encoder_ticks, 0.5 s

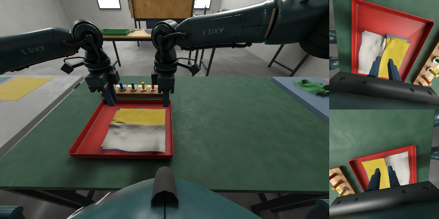R joints 118 12 -109 88 -61 80 -21, 447 -4 160, -1 0 -100, -100 2 1, 22. L joints 105 45 -93 102 -77 96 147, 451 195 161, 0 0 -100, 100 -1 0, 22. Torso joints 318. Base. Head 0 43. Camera 112 0 431, 73 0 -68, 0 -100 0
3392,2183,808,3046,1352,2959,1814,22,3247,2562,994,3210,1167,3141,3715,22,318,0,0,2048,2049,2537

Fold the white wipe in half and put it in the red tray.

3418,2282,809,3131,1350,2976,1802,51,3260,2635,1007,3230,1171,3172,3623,52,318,0,0,2048,2049,2537
